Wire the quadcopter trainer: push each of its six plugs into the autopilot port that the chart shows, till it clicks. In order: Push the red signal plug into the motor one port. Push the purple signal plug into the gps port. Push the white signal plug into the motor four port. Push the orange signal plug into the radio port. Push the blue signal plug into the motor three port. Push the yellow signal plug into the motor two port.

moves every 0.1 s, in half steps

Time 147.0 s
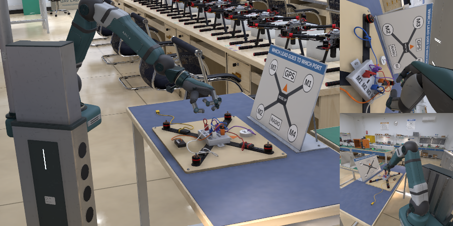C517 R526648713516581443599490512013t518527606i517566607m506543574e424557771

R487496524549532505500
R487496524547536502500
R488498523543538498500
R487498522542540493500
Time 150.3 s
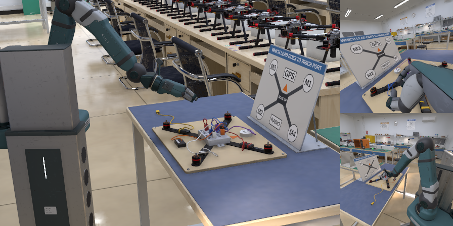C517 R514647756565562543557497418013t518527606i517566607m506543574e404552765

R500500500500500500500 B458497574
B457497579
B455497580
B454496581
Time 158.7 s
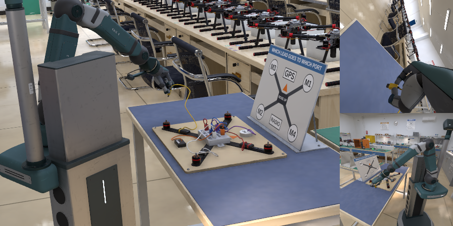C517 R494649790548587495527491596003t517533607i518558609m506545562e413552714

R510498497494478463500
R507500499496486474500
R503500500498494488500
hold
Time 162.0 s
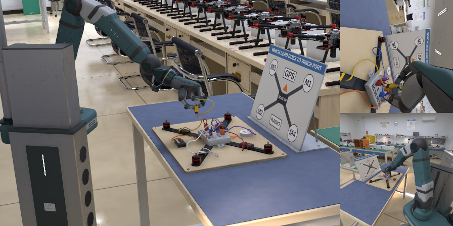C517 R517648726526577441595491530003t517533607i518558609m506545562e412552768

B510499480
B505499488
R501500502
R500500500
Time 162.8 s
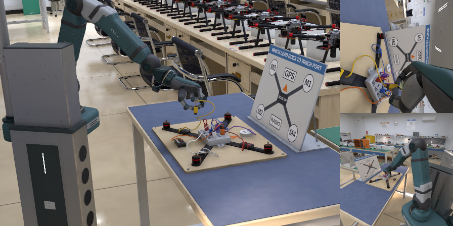C517 R516648723524577440596490527003t516533607i518558609m506545562e413552770

hold
hold
R505502488505508493500 B500500500
R515508474510514487500
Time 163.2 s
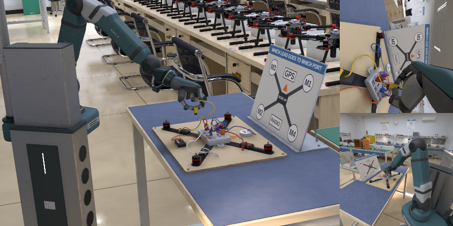C517 R517648722524577441596488524003t516533607i518558609m506545562e414552769

R534530463508512488500
R549550458503508492500
R543558471t500509495i502489493
R528554487t501511494i503487492m500500501
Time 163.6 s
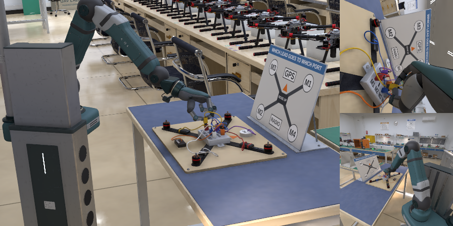C517 R525657715525578443597481517003t516533607i518558609m506545562e426558763

R512532498t501513493i503486490
Rt501512494i503487491
Rt500508496i502490494m500500499
Rm500500499
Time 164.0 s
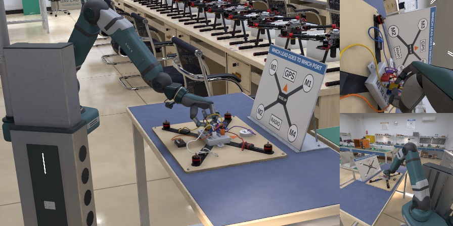C517 R526661715526578442597481518003t516533607i518558609m506545563e429560762

hold
R504502502
R514502504501498502500
R515504505503498503500
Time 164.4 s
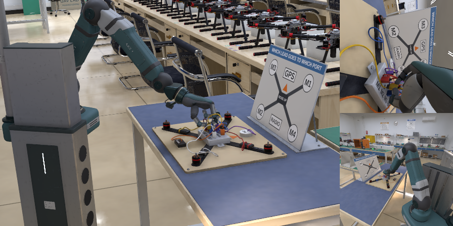C517 R528662715526578443597481518003t516533607i518558609m506545562e430561762

R508506503
R500508500
Rt503509496i502490495m500500501
R495502497500502500500
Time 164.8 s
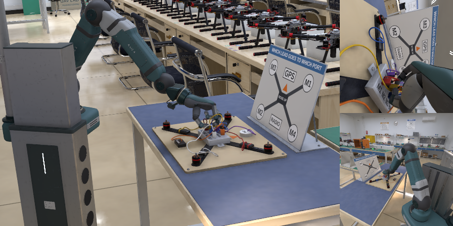C517 R529663715525579443597482518003t516533607i518558609m506545562e431561761

R488500492
R484500487500504500500
R485498486
R488498489500502500500
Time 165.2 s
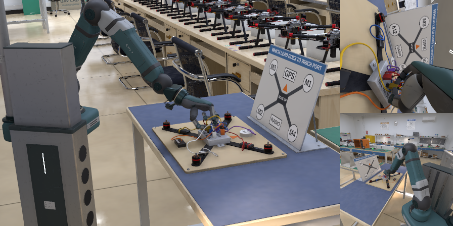C517 R526663713524579443597482516003t517533607i518557609m506545563e430561761

R492500494
R498500501
R509500511500498500500
R512500514500496500500
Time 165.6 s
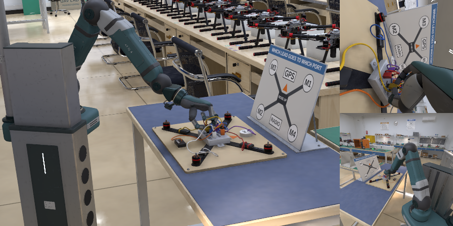C517 R526663714524579443597482516003t517533607i518557609m506545563e430561761

R508500509
hold
hold
R500500500497498503500
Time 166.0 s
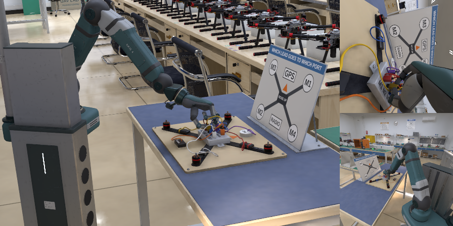C517 R527663715525579443597482517003t517533607i518557609m506545563e430561761

R500500500494496502500
R500500500496496501500
hold
R500504500
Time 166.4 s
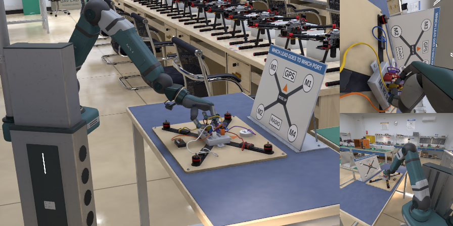C517 R527663715525577441597484520003t517533607i519557609m506545563e430561761

R498506501
R498506501
Rt501512494i502489493
Rt502513493i503488492
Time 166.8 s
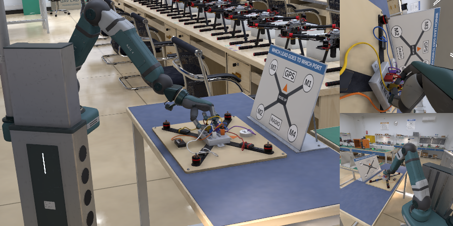C517 R527664715525577441597484520003t517533607i518557609m506545563e431561761

Rt502515492i503486491
Rt502517491i503485490
Rt503518490i504483489
Rt503519489i504482488
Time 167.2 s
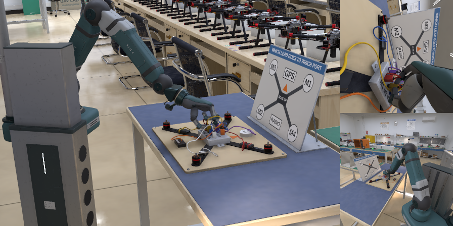C517 R527664715525577441597484520002t517534607i519557608m506545563e431561761

hold
hold
R502506499
R502508499
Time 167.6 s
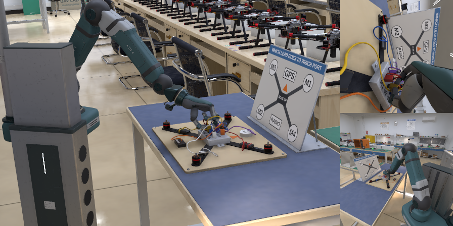C517 R527664715525577441597484520003t517534607i518557609m506545563e431561761

R500510497
R499512498
R499514498
R499516498
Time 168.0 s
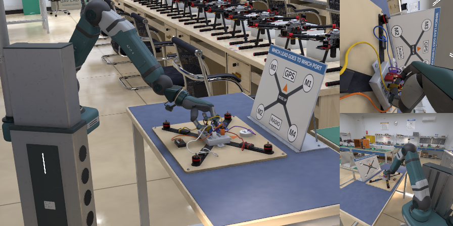C517 R527664714525577441597483520003t516534607i518557609m506545563e431561761

R499518498500500503500
R499520498
R497524500
hold
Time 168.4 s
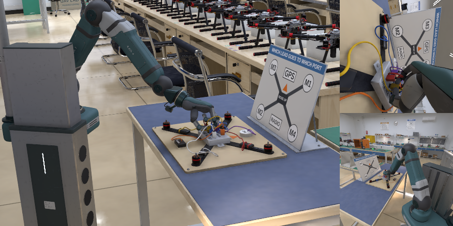C517 R527665714525577441597483520002t515534606i518558609m506545563e432562761

R500520500
hold
hold
hold
hold
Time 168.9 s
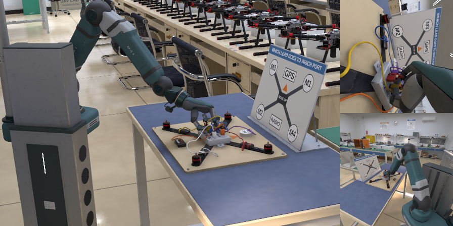C517 R527665715525577441597483520002t514534606i518558609m506545563e432562761

R499520498
hold
R497522497
R497516497
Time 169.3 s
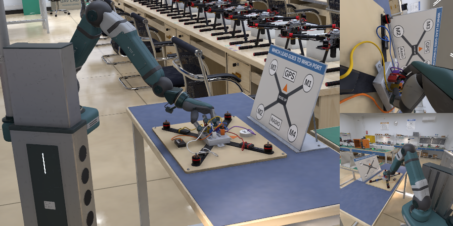C517 R527666715525577441597484520002t514534606i518558609m506545563e432562760

hold
hold
R499510498500500500500
R500504500
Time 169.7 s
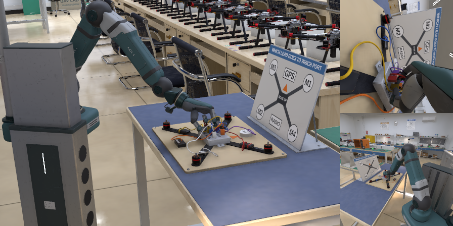C517 R527666715526577441596483520003t514534606i518558609m506545563e432562761

R500498500
R502496499
R502496499
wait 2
Rt504517490i504483488m500500501
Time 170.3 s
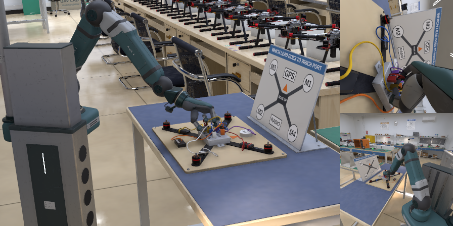C517 R527666715525577441597484520003t516534606i518558610m506545563e432562761

Rt503510495i502491493m500499505
Rt502501499i500501497m500498508
Rt502497500i500505498m500500506
Rt502497501i500505499m500500503
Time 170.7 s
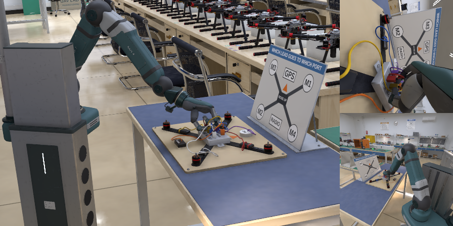C517 R527665715526577441597483520005t517532606i518561608m506544570e432562761

Rt501497501i499504500m500500502
Rt501499500m500500502
Rt500500499i499500500m500500504
R499494498i500499500m500500502
R500480497m500500503
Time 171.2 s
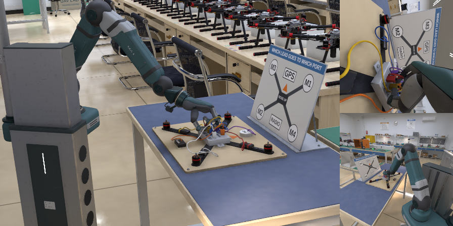C517 R527665715525577441597483520008t518531606i518563608m507544573e431562761

R502466496t500496500i500503500
R500456497
R494446500
R486434499500502500500
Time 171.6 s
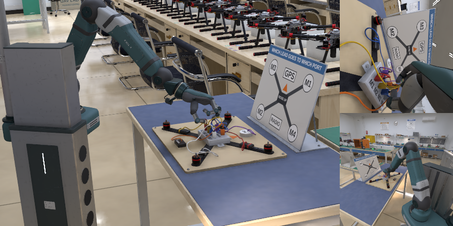C517 R527657714525577441597483520012t518528606i518566608m507544575e426558763

R472422495500504500500
R458414491500506500500
R444416487500508500500t499500500
R432424482500510500500
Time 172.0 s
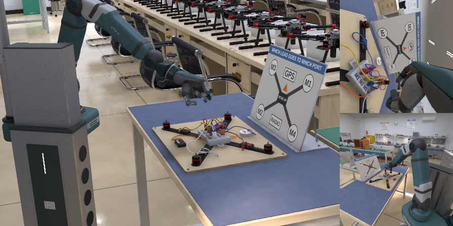C517 R520640713524577441597483517013t518527606i518566608m506544575e412552769

R429440479501510502500m500500499
R438458479500510503500
R457476484
R481490490500504500500
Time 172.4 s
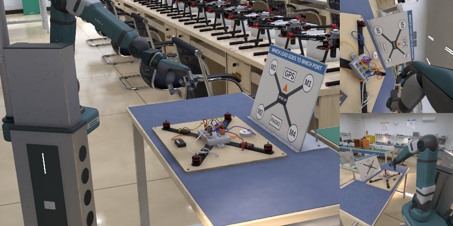C517 R505628710519577439598483510013t517527606i518566608m507544574e399549774

hold
hold
hold
hold
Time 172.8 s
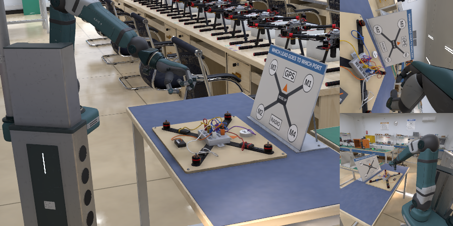C517 R505628709519577439598483510013t517527606i518566608m507544574e399549774

hold
hold
hold
hold
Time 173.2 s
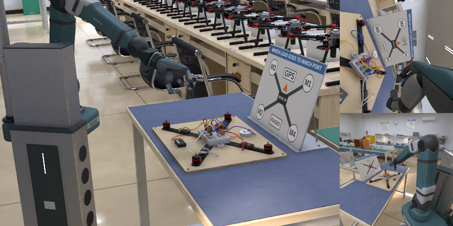C517 R505628709519577439598483510013t517527606i518566608m507544574e399549774

hold
hold
hold
hold
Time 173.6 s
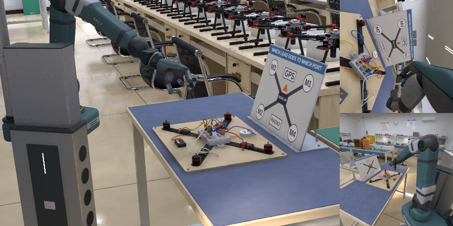C517 R505628709519577439598483510013t517527606i518566608m507544574e399549774

done
